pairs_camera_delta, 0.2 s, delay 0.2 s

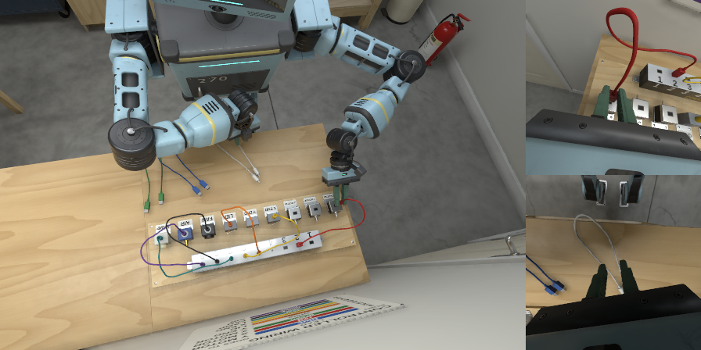R -76 -124 996, -8 35 93, 88 -41 23, 24. L 258 88 938, 8 93 37, -97 16 -17, 15. Base. Camera 1847, 9 -33 -94

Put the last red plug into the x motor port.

R: position x=-2 y=+3 z=+10 rotation rx=+1.6 ry=-2.4 rz=-3.9 | L: position x=+0 y=+0 z=+0 grip=-15 | base forward=+0 left=+0 turn_left=+0.0
